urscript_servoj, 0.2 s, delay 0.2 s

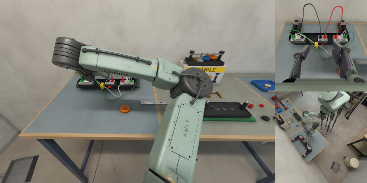R joints 34 107 -64 119 69 -101 -98, 726 185 168, 74 -1 -67, -1 -100 0, 70. Torso joints 549. Base. Head 0 38. Camera 242 0 442, 79 0 -61, 0 -100 0
servoj([0.5872, 1.8686, -1.1243, 2.0708, 1.2072, -1.7541, -1.7027])
rq_move(106)
set_torso([0.549])
set_base([0.000, 0.000, 0.0000])
set_head([-0.0008, 0.6614])

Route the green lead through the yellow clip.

servoj([0.5739, 1.8538, -1.1288, 1.9824, 1.3370, -1.7812, -1.4369])
rq_move(191)
